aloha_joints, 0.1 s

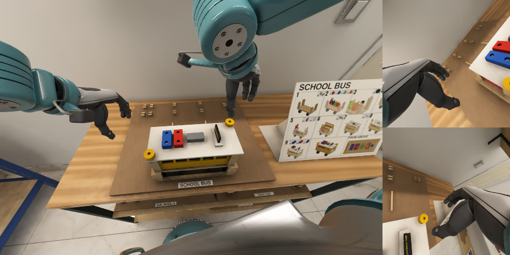R joints 152 28 -123 127 108 -101 134, 376 -227 258, -13 -15 -98, 51 -86 6, 70, tips 15 4 124, 24 89 125, 6 89 125. L joints 142 40 -122 130 79 -51 70, 440 109 214, 0 1 -100, -91 41 0, 63, tips 15 -7 124, 24 -86 125, 7 -86 125. Torso joints 284. Base. Head -16 50. Camera 151 -21 484, 62 -18 -77, -28 -96 0
[2.483, 0.698, -2.128, 2.263, 1.371, -0.899, 1.222, 0.66, 0.015, -0.007, 0.124, 0.024, -0.086, 0.125, 0.007, -0.086, 0.125, 2.659, 0.489, -2.149, 2.208, 1.885, -1.764, 2.341, 0.73, 0.015, 0.004, 0.124, 0.024, 0.089, 0.125, 0.006, 0.089, 0.125, 0.284, 0.000, 0.000, 0.000, -0.286, 0.873]

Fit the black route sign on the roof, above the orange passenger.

[2.483, 0.697, -2.128, 2.263, 1.371, -0.900, 1.223, 0.66, 0.015, -0.007, 0.124, 0.024, -0.085, 0.125, 0.006, -0.086, 0.125, 2.693, 0.676, -2.146, 2.332, 1.687, -1.702, 2.121, 0.73, 0.016, 0.004, 0.124, 0.024, 0.089, 0.125, 0.006, 0.089, 0.125, 0.284, 0.000, 0.000, 0.000, -0.283, 0.872]
